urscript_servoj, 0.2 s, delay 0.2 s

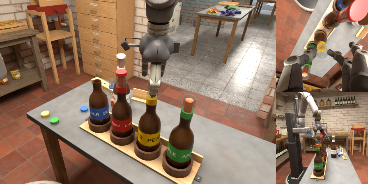R joints 39 34 -9 101 -2 53 -104, 458 -393 302, 5 3 -100, 81 58 6, 32, tips 0 -28 175, 30 95 177, 0 27 177, -30 96 176. Torso joints 875. Camera -15 -685 612, 68 51 -52, 61 -79 3
servoj([0.6878, 0.5996, -0.1541, 1.7575, -0.0402, 0.9239, -1.8206])
rq_move(202)
set_thumb([0.000, -0.028, 0.175])
set_index([0.030, 0.095, 0.177])
set_middle([0.000, 0.027, 0.177])
set_ring([-0.030, 0.096, 0.176])
set_torso([0.875])

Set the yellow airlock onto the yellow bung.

servoj([0.6865, 0.5838, -0.1559, 1.7552, -0.0519, 0.9456, -1.8237])
rq_move(184)
set_thumb([0.000, -0.036, 0.174])
set_index([0.030, 0.102, 0.173])
set_middle([0.000, 0.034, 0.176])
set_ring([-0.030, 0.103, 0.172])
